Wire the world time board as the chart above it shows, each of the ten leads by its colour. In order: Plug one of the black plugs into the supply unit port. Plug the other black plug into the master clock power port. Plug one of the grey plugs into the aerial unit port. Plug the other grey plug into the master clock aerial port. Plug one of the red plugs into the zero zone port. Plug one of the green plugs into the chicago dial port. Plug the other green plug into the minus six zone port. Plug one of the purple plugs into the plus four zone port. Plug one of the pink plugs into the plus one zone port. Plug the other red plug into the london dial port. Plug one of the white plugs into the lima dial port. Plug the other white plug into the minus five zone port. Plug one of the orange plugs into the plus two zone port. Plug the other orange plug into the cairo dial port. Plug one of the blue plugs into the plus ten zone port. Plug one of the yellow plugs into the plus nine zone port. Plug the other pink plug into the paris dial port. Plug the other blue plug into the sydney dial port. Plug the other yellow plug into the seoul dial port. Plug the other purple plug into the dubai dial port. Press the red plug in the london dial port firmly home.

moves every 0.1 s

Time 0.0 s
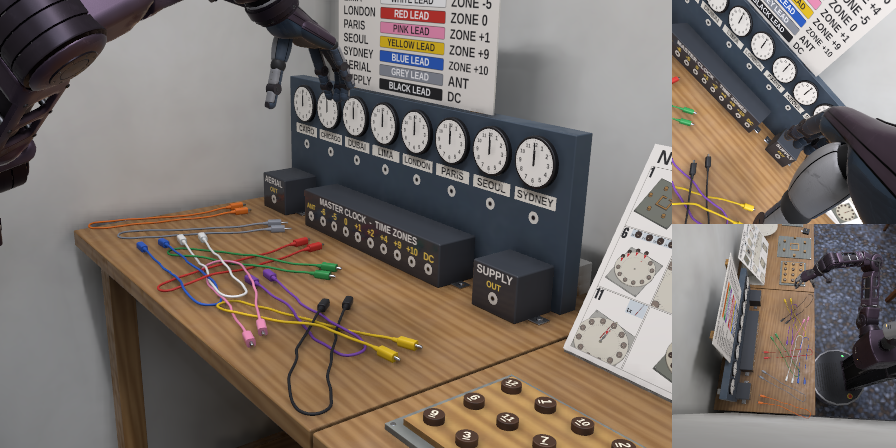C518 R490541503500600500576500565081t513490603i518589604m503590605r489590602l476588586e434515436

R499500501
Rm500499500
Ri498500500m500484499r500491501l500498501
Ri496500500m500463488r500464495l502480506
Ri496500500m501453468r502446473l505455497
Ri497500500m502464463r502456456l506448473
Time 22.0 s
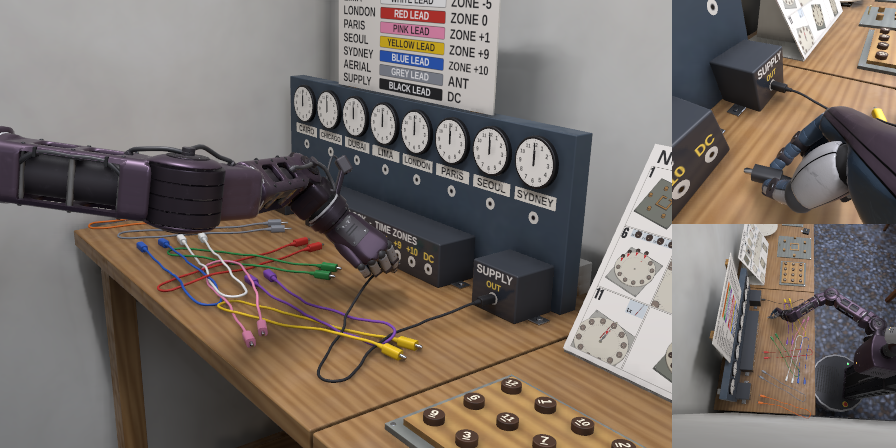C518 R522614540541577549561517422002t514528605i516548606m506537554r492534548l482535543e456565477

R521518516501512501500
R515509511500506500500
R507504505m500500499r499501499
R501500501500500499500
hold
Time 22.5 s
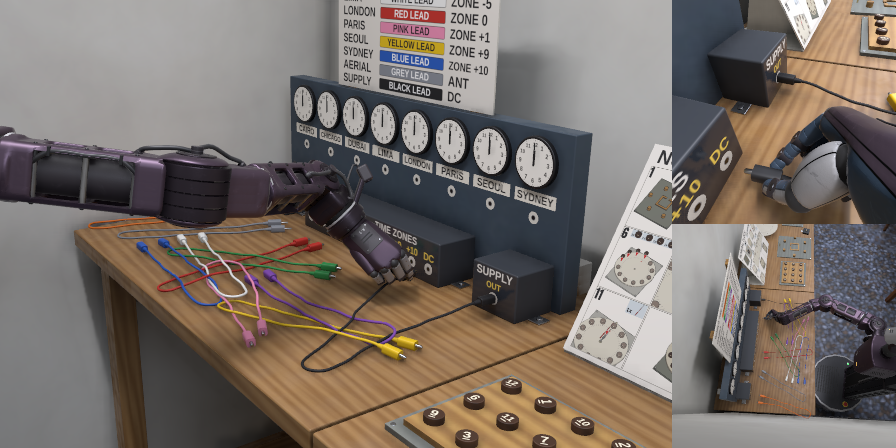C518 R528618544544577546554518418002t514528605i516548606m506537552r491535547l482535543e456568490

R499500500
hold
Rt505519492r500501500
hold
hold
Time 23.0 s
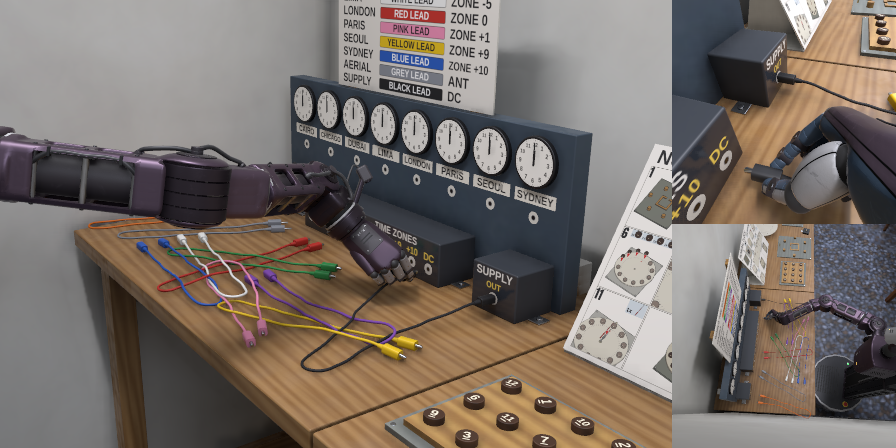C518 R528618544544577546555517418002t515529604i516548606m506537552r491536547l482535543e456568490

R502499503501503500500
R505500505501506499500t504517493i501482492
R506500506501508499500t503516494i500483493
R505500506501507499500t503515495i502485494
R505499505t500514495i503486495
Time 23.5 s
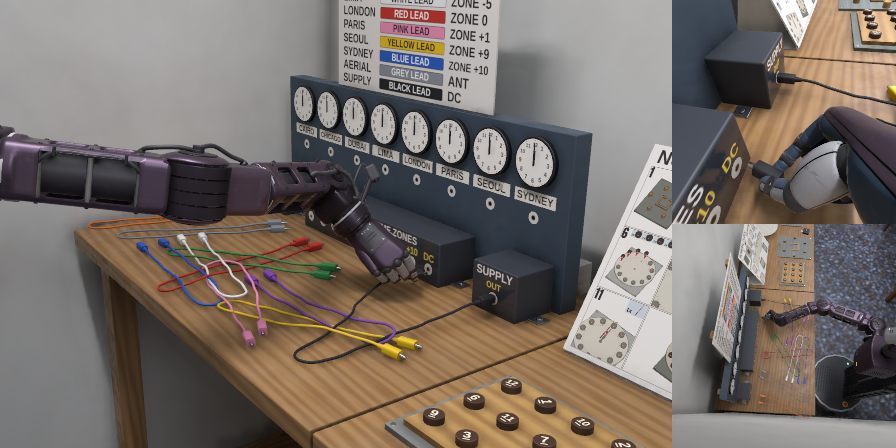C518 R530618546549576543547518414002t517529604i513548606m506537552r491536547l482535543e455569496

R504499504500502499500
R503499503t499514495
R502499504
Rt500513496i501485494
Rt501512496
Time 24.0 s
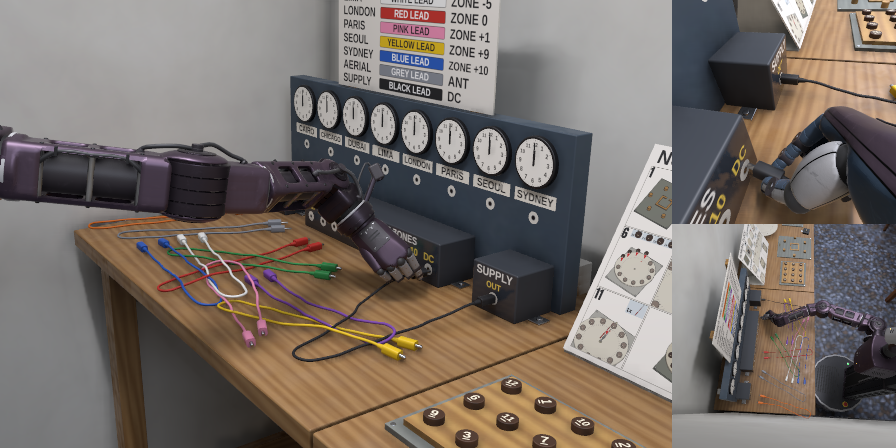C518 R532618547550576542545518413002t516529604i515549606m506537552r491536547l482535543e454569500

hold
Rt501513496
hold
hold
hold
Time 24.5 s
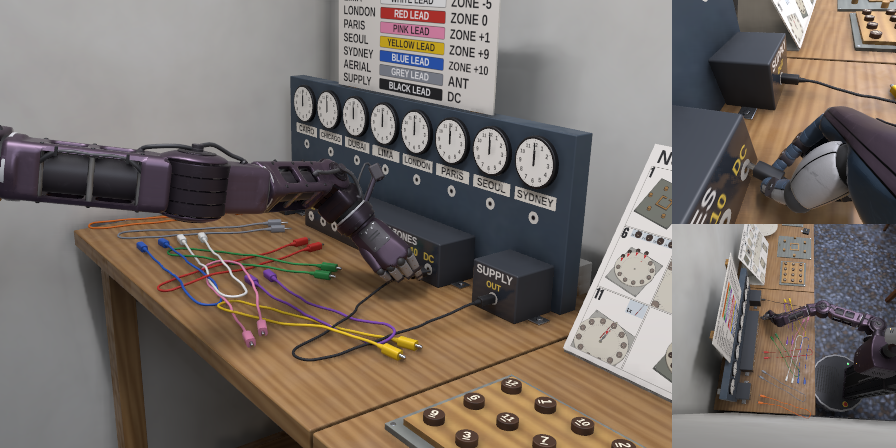C518 R532618547550576542545518413002t515528604i514549606m506537552r491536547l482535543e454569501

hold
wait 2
R497500499t500513495
R495500497
R496500497500496500500
R498498499499493501500
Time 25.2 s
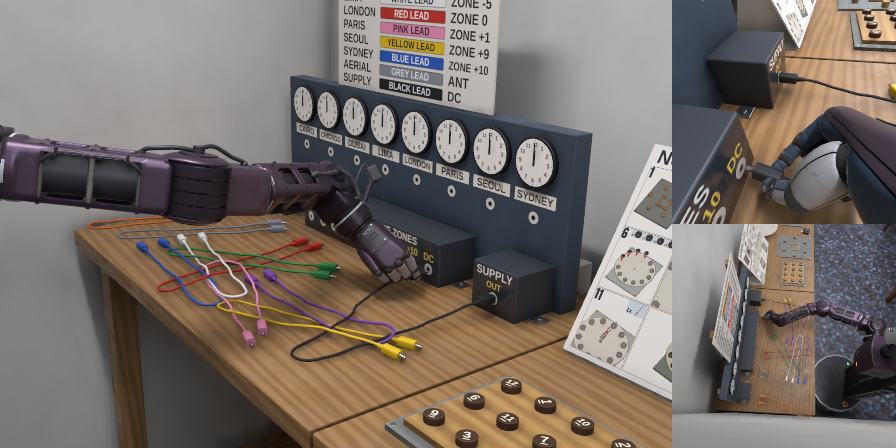C518 R531619546549576543547518414002t515528604i514549606m506537552r491536547l482535543e455570498

R499497499499491502500
R500497500499490502500
R500498500499490502500
R500498500499491502500
R501498501499494501500
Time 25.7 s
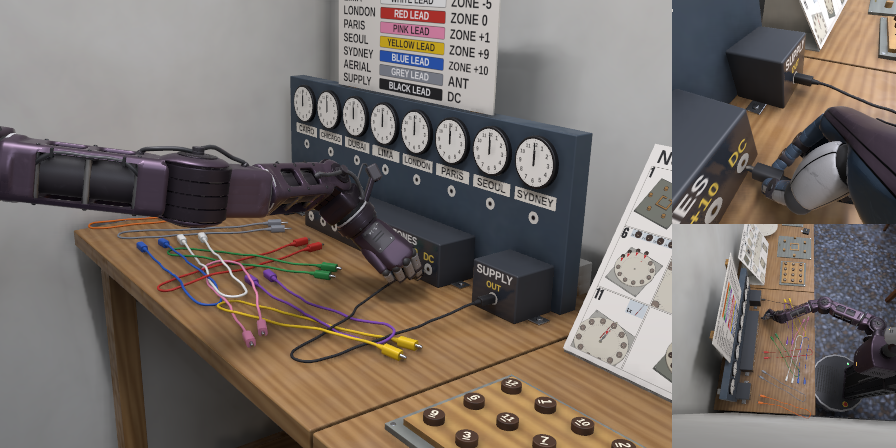C518 R531618546540578548559518421002t515528604i514549606m506537552r491536547l482535543e456569493

R502499502
R502500504
R502500505
Rt500513496
hold
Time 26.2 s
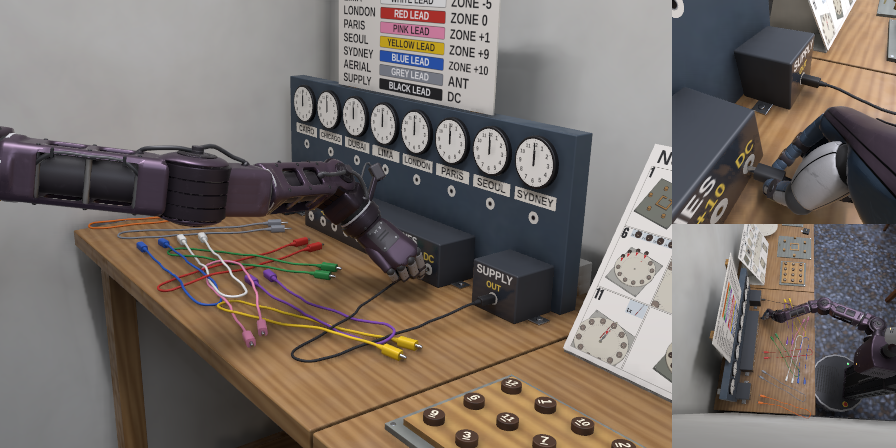C518 R532618547538579549561518423002t513529604i514549606m506537552r491536547l482535543e455569495

R500499502
hold
hold
R497500500
R495500497
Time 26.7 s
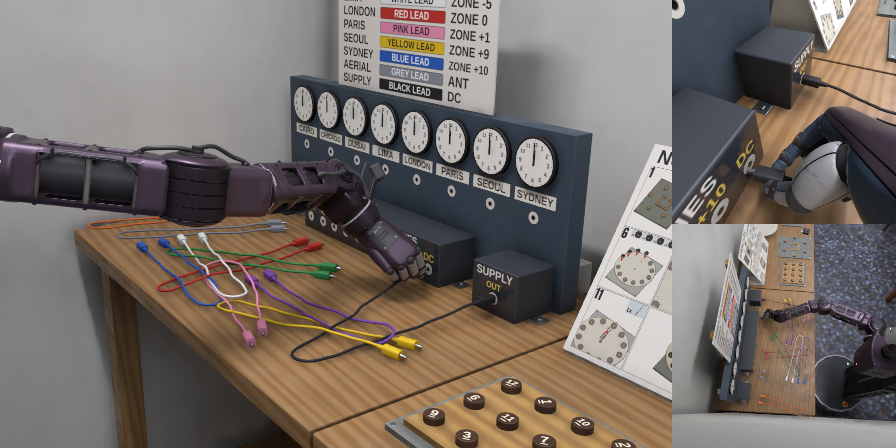C518 R532618547538579549562518423002t512528604i514548606m506537552r491536547l482535543e455569495

R497499495
R500496496
R502496499
R503498501t503513496
R503499503
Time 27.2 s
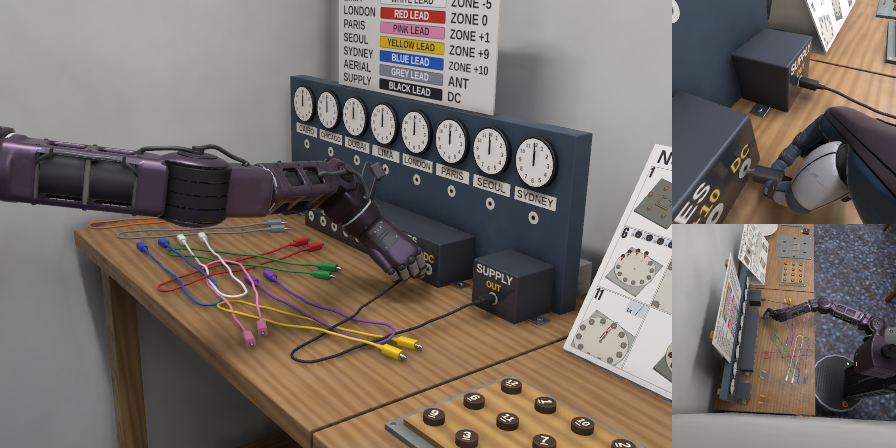C518 R533617546538579549562518423002t512528604i514548606m506537552r491536547l482535543e456569494

R502499504
hold
hold
hold
hold
R499500504t504520492i503479490m500500501
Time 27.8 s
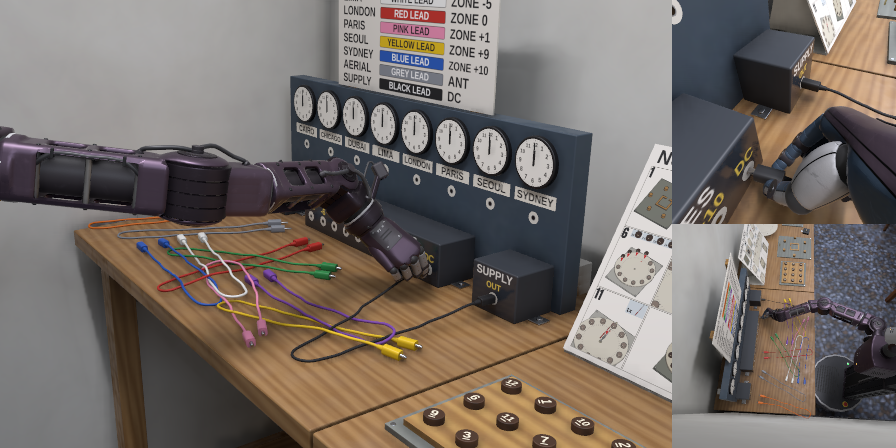C518 R534617546538579549561518423002t513528604i514548606m506537552r491536547l482535543e455569495

R498500505t505524490i504475488
R499500506i504475487
R500500506
R501499506
R502499507
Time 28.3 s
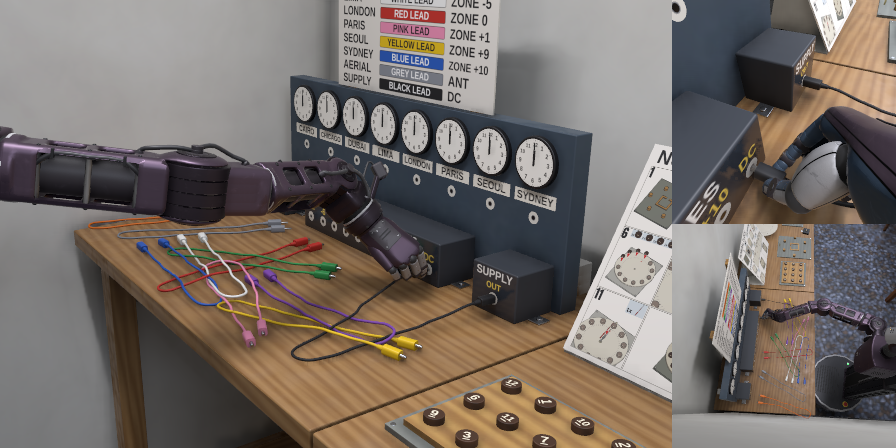C518 R533618547538579549561518423001t514529604i513548606m506537553r491536547l482535543e455569497

hold
hold
R501500505
hold
hold
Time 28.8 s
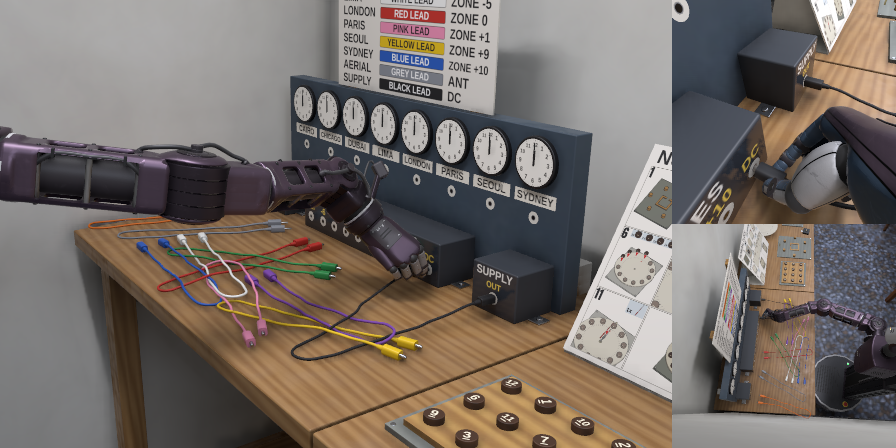C518 R534618548538579549561518423001t514529604i513548606m506537553r491536547l482535543e455569498

hold
hold
R502500506
R503500508
R504500509
R504500509
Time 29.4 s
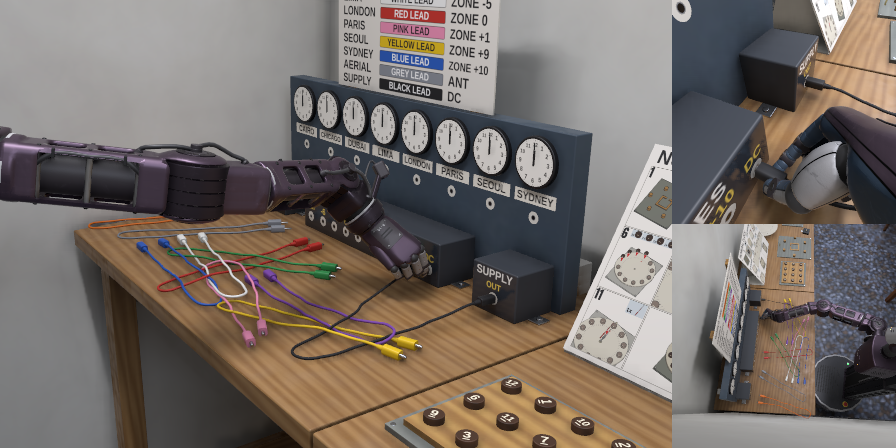C518 R534618548538579548561518423001t514529604i513548606m506537553r491536547l482535543e455569500

R503500508
hold
hold
hold
hold
R500500503t503518493i504480491
